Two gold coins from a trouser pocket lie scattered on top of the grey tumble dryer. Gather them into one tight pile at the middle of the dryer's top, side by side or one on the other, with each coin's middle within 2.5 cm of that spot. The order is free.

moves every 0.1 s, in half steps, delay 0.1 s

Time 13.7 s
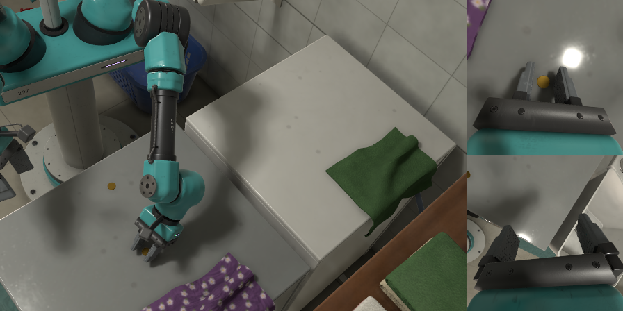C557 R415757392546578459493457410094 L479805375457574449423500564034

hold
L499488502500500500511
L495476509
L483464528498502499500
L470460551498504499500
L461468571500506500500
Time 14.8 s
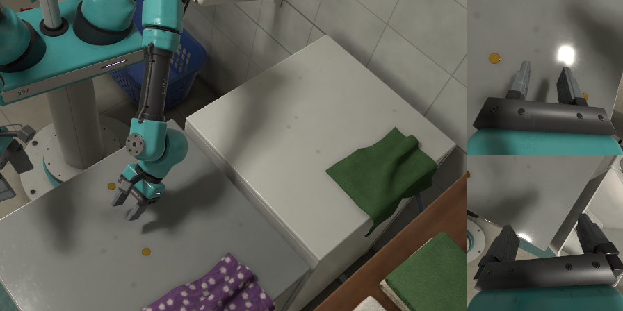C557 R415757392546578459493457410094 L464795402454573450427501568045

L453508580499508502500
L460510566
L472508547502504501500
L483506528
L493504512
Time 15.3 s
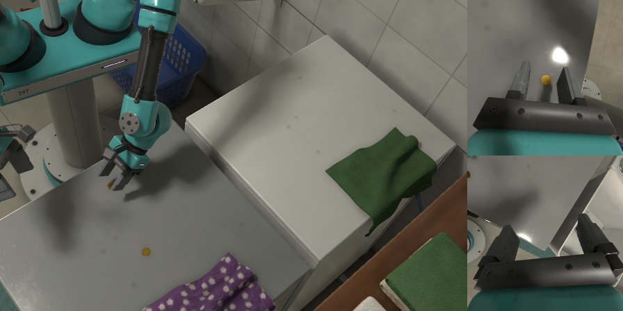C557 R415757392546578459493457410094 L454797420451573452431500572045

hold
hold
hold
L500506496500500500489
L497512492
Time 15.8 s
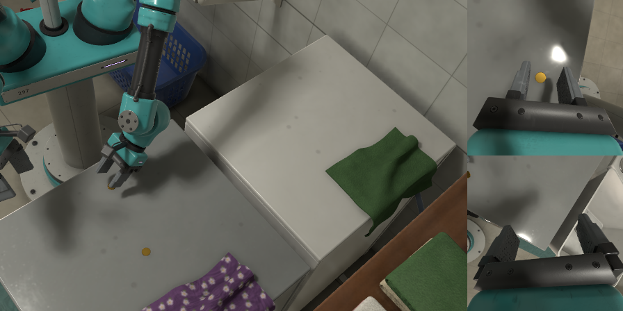C557 R415757392546578459493457410094 L454798420450573452431500572040

L497520490
L498526493
L499526497
L498518499
L500512500
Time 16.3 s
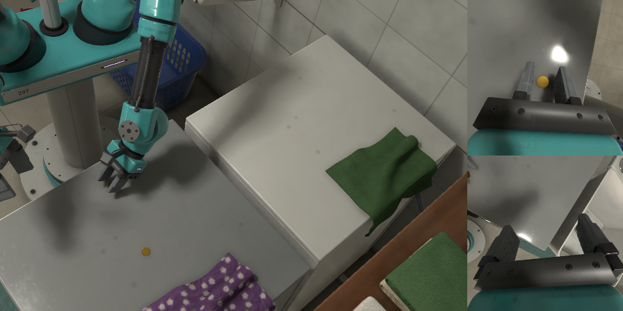C557 R415757392546578459493457410094 L453804419451573452431500572034

L500508500
L500504500
hold
L500504500500500500466
hold
L501504498
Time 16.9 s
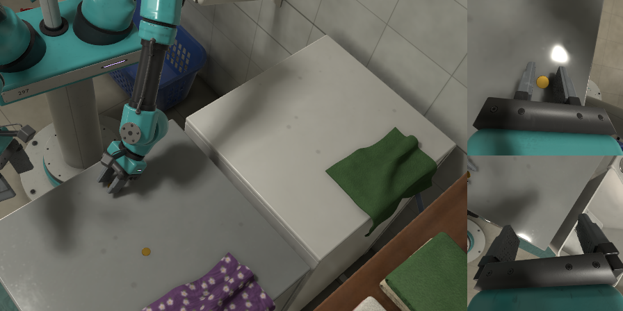C557 R414757392546578459493457410094 L453805419450573453431499572022

L501504496498500499500
hold
hold
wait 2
L501494496
L507484488
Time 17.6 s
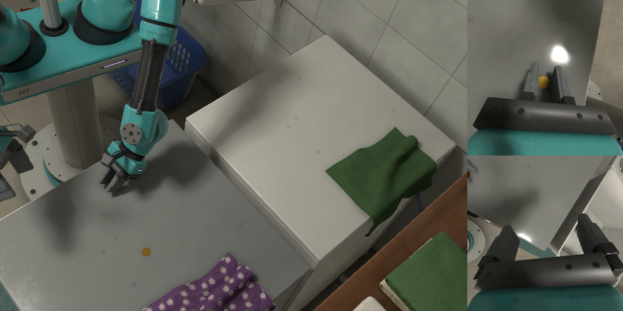C557 R415757392546578459493457410094 L453805419450572452431500572021

L518470470500498500500
L530464449500496500500
L541466432500494500500
L549474422500494500500
L553482415500492500500
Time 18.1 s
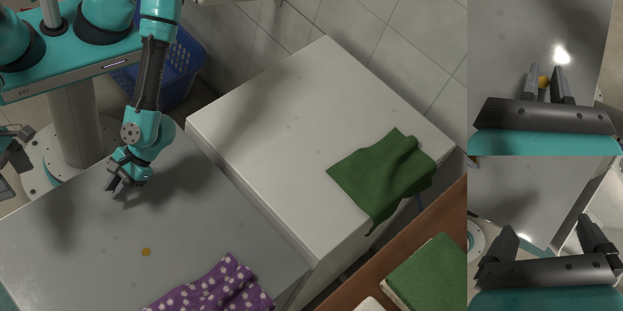C557 R415757392546578459493457410094 L460797406451572451429500570021

L554488413498492499500
L552498413498494499500
L551504415500494500500
L545514425500492500500
L538522438498494499500
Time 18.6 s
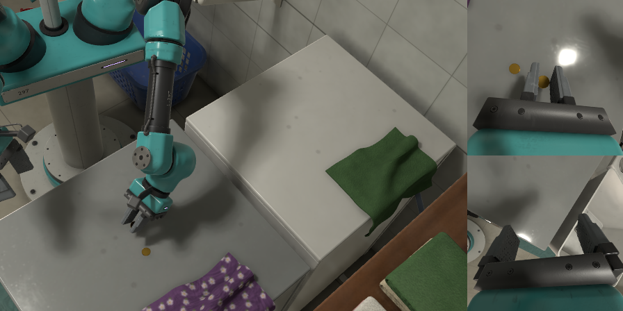C557 R415757392546578459493457410094 L474796383454573449425499566021

L528532455498496499500
L516536474
L509530488
L501520496
L501508498
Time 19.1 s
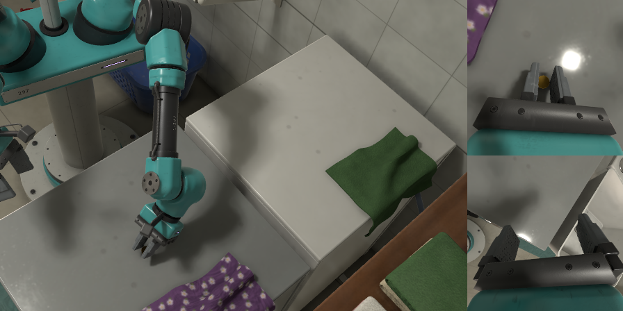C557 R415757392546578459493457410094 L479803375456572447423500564021

L500504500500500500512
hold
hold
hold
hold
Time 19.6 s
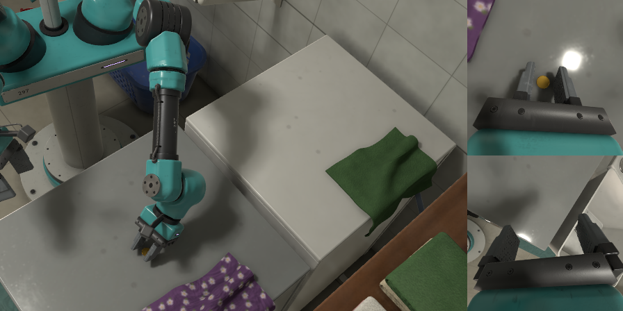C557 R415757392546578459493457410094 L479804374456572447423500564033

hold
L500492500500500500511
L501480503500500500521
L501462509
L504446517500500500518
L508432531
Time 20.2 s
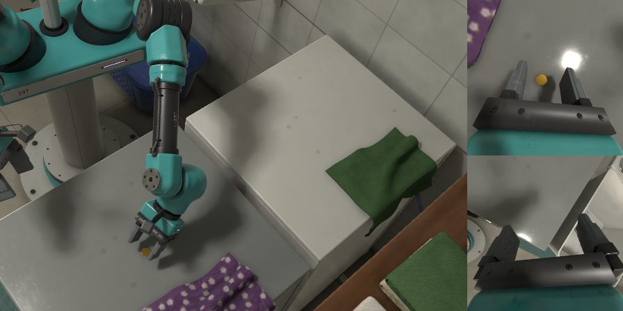C557 R415757392546578459493457410094 L480796376456572447423500564062

L511426545500500500511
L514424554
L514430559502500501511
L514440554
L512454547500500500512
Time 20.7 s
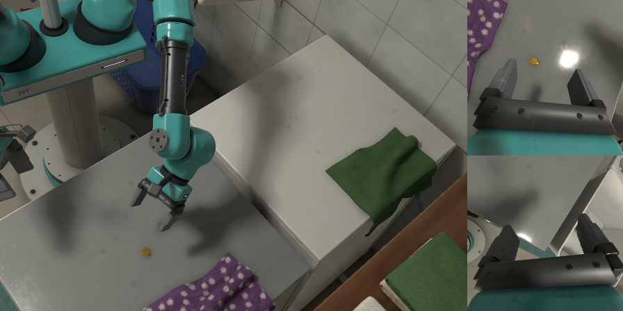C557 R415757392546578459493457410094 L483778390456572447423500564083

L509470533
L506482519
L502492507
hold
hold
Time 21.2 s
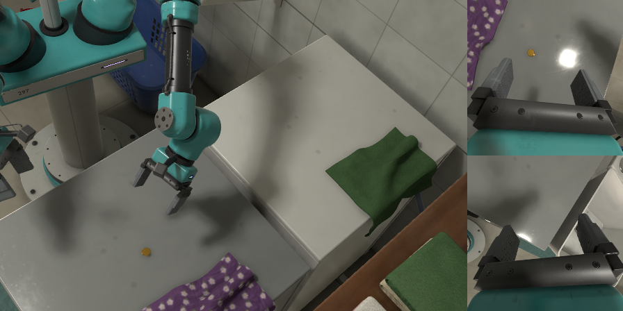C557 R415757392546578459493457410094 L485773395456572446423500564094

L500500500
hold
hold
hold
hold
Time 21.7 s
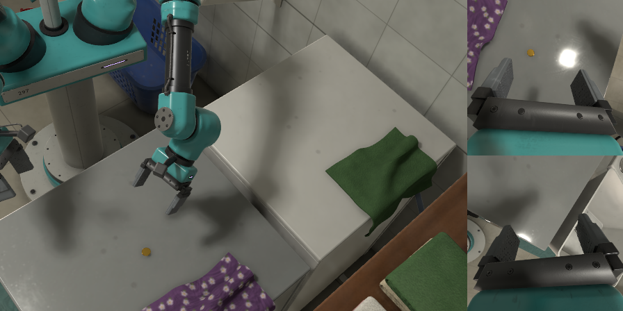C557 R415757392546578459493457410094 L485773395456572446423500564094

hold
hold
hold
hold
hold
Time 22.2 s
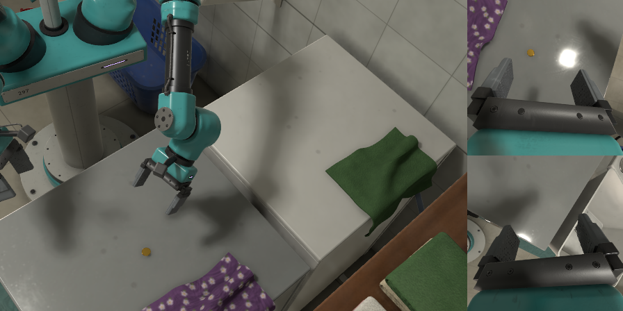C557 R415757392546578459493457410094 L485773395456572446423500564094

done
